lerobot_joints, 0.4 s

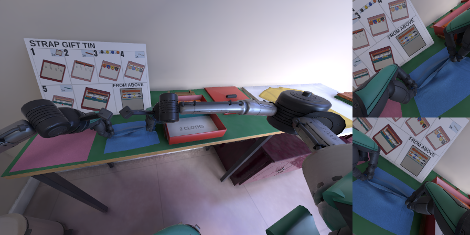R joints 94 50 -89 123 44 -74 86, 518 -85 18, 3 14 -99, 100 -6 2, 0, tips 14 45 125, 24 49 125, 6 57 127, -10 43 56, -22 42 51. L joints 74 46 -67 116 46 -69 57, 543 68 15, -1 -15 -99, -98 22 -2, 0, tips 16 -35 124, 23 -47 125, 6 -46 124, -10 -40 60, -21 -40 54. Torso joints 154. Base. Head -22 30. Camera 190 -34 397, 65 -33 -69, -37 -93 9
{"right_j1.pos": 94.0, "right_j2.pos": 50.0, "right_j3.pos": -89.2, "right_j4.pos": 123.5, "right_j5.pos": 43.7, "right_j6.pos": -74.0, "right_j7.pos": 86.0, "right_grip.pos": 0, "right_thumb_x.pos": 13.5, "right_thumb_y.pos": 45.2, "right_thumb_z.pos": 124.9, "right_index_x.pos": 23.6, "right_index_y.pos": 48.8, "right_index_z.pos": 125.3, "right_middle_x.pos": 6.0, "right_middle_y.pos": 56.6, "right_middle_z.pos": 126.9, "right_ring_x.pos": -10.1, "right_ring_y.pos": 43.0, "right_ring_z.pos": 56.1, "right_little_x.pos": -21.8, "right_little_y.pos": 41.7, "right_little_z.pos": 51.0, "left_j1.pos": 74.2, "left_j2.pos": 46.3, "left_j3.pos": -66.8, "left_j4.pos": 115.8, "left_j5.pos": 45.8, "left_j6.pos": -69.5, "left_j7.pos": 56.6, "left_grip.pos": 0, "left_thumb_x.pos": 15.6, "left_thumb_y.pos": -35.3, "left_thumb_z.pos": 123.6, "left_index_x.pos": 23.4, "left_index_y.pos": -47.2, "left_index_z.pos": 124.7, "left_middle_x.pos": 5.9, "left_middle_y.pos": -46.4, "left_middle_z.pos": 123.6, "left_ring_x.pos": -9.6, "left_ring_y.pos": -39.8, "left_ring_z.pos": 59.5, "left_little_x.pos": -21.2, "left_little_y.pos": -39.9, "left_little_z.pos": 54.0, "t1.pos": 154.0, "forward.pos": 0.0, "left.pos": 0.0, "turn_left.pos": 0.0, "pan.pos": -22.3, "tilt.pos": 30.4}

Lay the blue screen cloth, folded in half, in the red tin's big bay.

{"right_j1.pos": 94.0, "right_j2.pos": 50.0, "right_j3.pos": -89.3, "right_j4.pos": 123.4, "right_j5.pos": 43.7, "right_j6.pos": -74.0, "right_j7.pos": 86.0, "right_grip.pos": 0, "right_thumb_x.pos": 16.1, "right_thumb_y.pos": 55.8, "right_thumb_z.pos": 121.6, "right_index_x.pos": 22.7, "right_index_y.pos": 45.2, "right_index_z.pos": 124.0, "right_middle_x.pos": 5.7, "right_middle_y.pos": 48.9, "right_middle_z.pos": 123.5, "right_ring_x.pos": -10.1, "right_ring_y.pos": 43.4, "right_ring_z.pos": 55.5, "right_little_x.pos": -21.2, "right_little_y.pos": 40.9, "right_little_z.pos": 51.2, "left_j1.pos": 74.4, "left_j2.pos": 46.3, "left_j3.pos": -66.7, "left_j4.pos": 115.8, "left_j5.pos": 46.1, "left_j6.pos": -69.8, "left_j7.pos": 56.5, "left_grip.pos": 0, "left_thumb_x.pos": 15.8, "left_thumb_y.pos": -47.7, "left_thumb_z.pos": 120.9, "left_index_x.pos": 21.6, "left_index_y.pos": -41.5, "left_index_z.pos": 122.5, "left_middle_x.pos": 6.0, "left_middle_y.pos": -41.7, "left_middle_z.pos": 122.2, "left_ring_x.pos": -9.6, "left_ring_y.pos": -41.1, "left_ring_z.pos": 56.3, "left_little_x.pos": -21.3, "left_little_y.pos": -40.9, "left_little_z.pos": 52.0, "t1.pos": 153.9, "forward.pos": 0.0, "left.pos": 0.1, "turn_left.pos": 0.0, "pan.pos": -22.2, "tilt.pos": 30.3}
